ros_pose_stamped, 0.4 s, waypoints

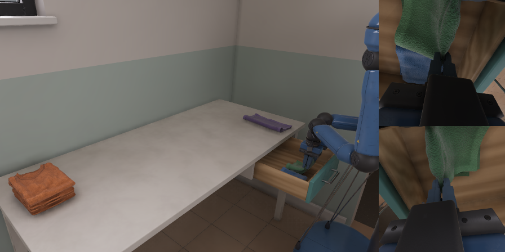R 286 -56 747, 4 0 -100, 100 0 4, 8. L 286 51 746, 4 1 -100, -100 0 -4, 8. Base. Camera -62 1366 1484, 60 -69 -40, -75 -66 2
right_pose: {position: {x: 0.2855, y: -0.0560, z: 0.7467}, orientation: {x: 0.706, y: 0.708, z: 0.014, w: 0.015}}
right_gripper: {position: 0.0084}
left_pose: {position: {x: 0.2856, y: 0.0515, z: 0.7460}, orientation: {x: -0.706, y: 0.708, z: -0.013, w: 0.017}}
left_gripper: {position: 0.0078}
base: {forward: 0.0000, left: 0.0000, turn_left: 0.000}

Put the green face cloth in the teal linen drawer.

right_pose: {position: {x: 0.2727, y: -0.0559, z: 0.7223}, orientation: {x: 0.706, y: 0.707, z: -0.021, w: -0.021}}
right_gripper: {position: 0.0044}
left_pose: {position: {x: 0.2729, y: 0.0519, z: 0.7224}, orientation: {x: -0.706, y: 0.708, z: 0.021, w: -0.022}}
left_gripper: {position: 0.0063}
base: {forward: 0.0000, left: 0.0001, turn_left: 0.000}
